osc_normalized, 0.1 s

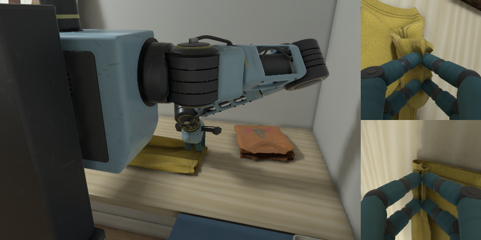R 434 -155 43, 61 0 -79, -79 -1 -61, 0, tips 19 -6 132, 19 9 131, -19 8 131, -19 -6 132. L 423 131 95, 32 47 -82, 89 14 43, 0, tips 17 8 131, 19 -8 131, -19 -7 131, -19 8 131. Base. Camera -358 -349 465, 88 28 -38, 30 -95 -2

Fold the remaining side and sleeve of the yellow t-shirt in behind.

[0.000, 0.000, 0.000, 0.000, 0.000, 0.000, 1.00, 0.000, 0.000, 0.000, 0.000, 0.000, 0.000, 0.000, 0.000, 0.000, 0.000, 0.000, 0.000, 0.057, 0.000, 0.018, 0.041, 0.046, -0.082, 1.00, 0.000, 0.000, 0.000, 0.000, 0.000, 0.000, 0.000, 0.000, 0.000, 0.000, 0.000, 0.000, 0.000, 0.000, 0.000]
